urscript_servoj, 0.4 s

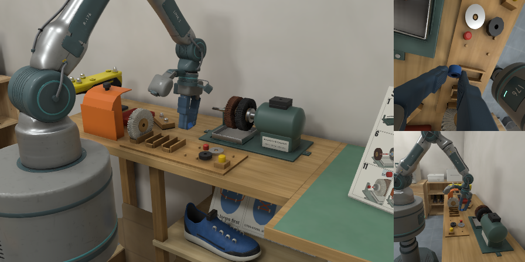R joints 4 34 110 -2 47 -98, 492 -40 65, -20 -1 -98, -98 -9 20, 25. Torso joints 161. Base. Camera -480 -954 569, 70 62 -37, 65 -76 -3
servoj([0.0721, 0.5968, 1.9286, -0.0349, 0.8120, -1.7077])
rq_move(185)
set_torso([0.161])
set_base([0.000, 0.000, 0.0000])

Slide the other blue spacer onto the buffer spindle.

servoj([-0.1912, 0.7455, 1.7121, -0.5445, 1.0640, -1.1215])
rq_move(255)
set_base([0.000, 0.000, 0.0005])
